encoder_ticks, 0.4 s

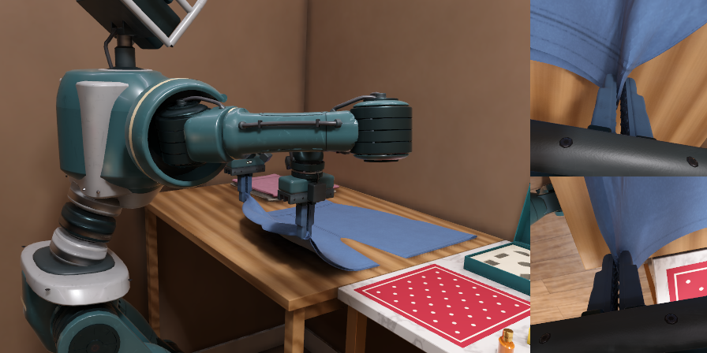R joints 100 56 -105 132 -90 81 -14, 329 -191 870, -1 1 -100, 100 -1 -1, 4. L joints 67 52 -72 106 76 -93 -39, 445 240 828, 0 0 -100, -100 0 0, 6. Torso joints 324. Base. Camera -307 -998 1227, 54 81 -23, 83 -55 2
3183,2686,849,3554,1020,2964,1888,4,2807,2641,1230,3253,2916,991,1606,6,324,0,0,2048

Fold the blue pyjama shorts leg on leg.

3230,2666,903,3481,1108,3020,1832,0,2841,2618,1246,3215,2937,955,1588,7,324,0,0,2048
